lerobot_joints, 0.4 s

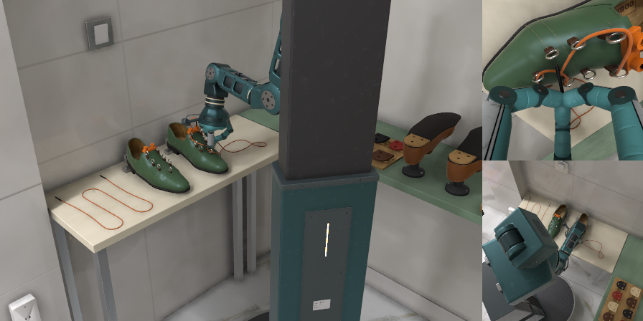R joints -31 9 86 19 -102 54, 403 199 79, 36 -4 -93, 86 -37 35, 0, tips 0 -7 138, 7 4 138, -7 4 136. Torso joints 828. Base. Camera -1230 386 934, 86 -14 -49, -17 -99 -1
{"j1.pos": -31.3, "j2.pos": 8.8, "j3.pos": 86.2, "j4.pos": 19.1, "j5.pos": -101.9, "j6.pos": 54.4, "grip.pos": 0, "thumb_x.pos": 0.0, "thumb_y.pos": -7.0, "thumb_z.pos": 137.6, "index_x.pos": 6.9, "index_y.pos": 4.0, "index_z.pos": 137.5, "middle_x.pos": -6.6, "middle_y.pos": 3.8, "middle_z.pos": 136.3, "t1.pos": 828.2, "forward.pos": 0.0, "left.pos": 0.0, "turn_left.pos": 0.0}

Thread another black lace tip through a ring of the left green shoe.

{"j1.pos": -31.2, "j2.pos": 8.9, "j3.pos": 85.9, "j4.pos": 19.5, "j5.pos": -101.9, "j6.pos": 54.3, "grip.pos": 0, "thumb_x.pos": 0.0, "thumb_y.pos": 0.4, "thumb_z.pos": 132.5, "index_x.pos": -1.1, "index_y.pos": -1.0, "index_z.pos": 131.5, "middle_x.pos": -0.6, "middle_y.pos": 0.8, "middle_z.pos": 131.3, "t1.pos": 828.2, "forward.pos": 0.0, "left.pos": 0.0, "turn_left.pos": 0.0}
